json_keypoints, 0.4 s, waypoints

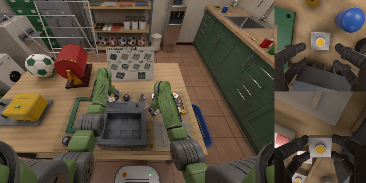R 487 -133 75, 0 0 -100, -43 91 0, 38, tips 18 -27 146, 18 27 146, -18 27 146, -18 -27 146. L 602 201 64, 0 0 -100, 32 -95 0, 53, tips 18 34 147, 18 -34 147, -18 -34 147, -18 34 147. Base. Head 0 52. Camera 110 0 780, 62 0 -79, 0 -100 0
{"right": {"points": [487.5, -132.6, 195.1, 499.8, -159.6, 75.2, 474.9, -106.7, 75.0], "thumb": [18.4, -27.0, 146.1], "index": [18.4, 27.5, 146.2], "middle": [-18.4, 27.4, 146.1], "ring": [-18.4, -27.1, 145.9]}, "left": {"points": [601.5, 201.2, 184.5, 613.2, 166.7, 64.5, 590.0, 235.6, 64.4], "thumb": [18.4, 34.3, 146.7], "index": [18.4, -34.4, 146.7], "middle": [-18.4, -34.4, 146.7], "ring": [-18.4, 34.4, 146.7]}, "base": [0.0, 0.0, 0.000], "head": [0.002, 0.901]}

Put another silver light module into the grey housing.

{"right": {"points": [487.3, -132.6, 195.3, 496.4, -152.8, 75.4, 477.9, -113.5, 75.2], "thumb": [18.4, -13.9, 142.0], "index": [18.4, 7.4, 140.2], "middle": [-18.4, 7.4, 140.1], "ring": [-18.4, -7.0, 139.9]}, "left": {"points": [600.9, 200.6, 149.0, 612.6, 166.2, 29.0, 589.4, 235.1, 29.0], "thumb": [18.4, 33.6, 146.7], "index": [18.4, -34.7, 146.7], "middle": [-18.4, -34.7, 146.7], "ring": [-18.4, 34.7, 146.7]}, "base": [-0.1, 0.0, 0.000]}
